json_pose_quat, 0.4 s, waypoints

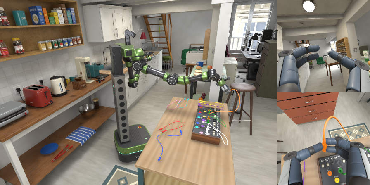R 729 -779 265, 42 -54 -73, -76 -65 5, 3, tips 0 -9 127, 12 11 130, -12 11 130. L 502 469 449, 69 52 51, 69 -69 -22, 21, tips 0 20 130, 12 -18 131, -12 -18 131. Base. Camera -405 -1831 877, 26 88 -39, 95 -30 -5
{"right": {"position": [0.729, -0.779, 0.265], "rotation": [0.173, 0.849, -0.380, 0.323], "gripper": 0.003, "thumb": [0.000, -0.009, 0.127], "index": [0.012, 0.011, 0.130], "middle": [-0.012, 0.011, 0.130]}, "left": {"position": [0.502, 0.469, 0.449], "rotation": [0.379, -0.487, -0.095, -0.781], "gripper": 0.021, "thumb": [0.000, 0.020, 0.130], "index": [0.012, -0.018, 0.131], "middle": [-0.012, -0.018, 0.131]}, "base": [0.000, 0.000, 0.000]}

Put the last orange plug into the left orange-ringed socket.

{"right": {"position": [0.632, -0.694, 0.150], "rotation": [0.278, 0.743, -0.309, 0.524], "gripper": 0.000, "thumb": [0.000, 0.012, 0.110], "index": [0.012, -0.007, 0.119], "middle": [-0.012, -0.008, 0.119]}, "left": {"rotation": [0.379, -0.487, -0.096, -0.781], "middle": [-0.012, -0.019, 0.131]}}
